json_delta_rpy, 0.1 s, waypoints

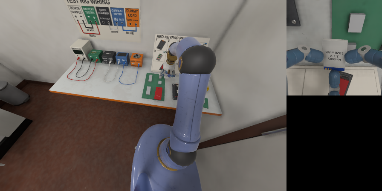R 606 -3 69, 20 0 -98, 56 82 11, 33, tips 0 -26 133, 22 13 132, -18 10 130. Base. Camera 12 154 618, 57 3 -82, 5 -100 0

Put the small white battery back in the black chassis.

{"arm": {"position": {"x": -38.8, "y": -30.1, "z": 7.9}, "rotation": {"roll": -0.8, "pitch": -3.5, "yaw": 0.0}, "grip": 0.13, "thumb": {"thumb_x": 0.0, "thumb_y": 6.9, "thumb_z": -3.9}, "index": {"index_x": -4.6, "index_y": -6.5, "index_z": -3.0}, "middle": {"middle_x": 2.1, "middle_y": -0.9, "middle_z": -1.2}}, "base": {"forward": -0.1, "left": 0.3, "turn_left": 0.0}}
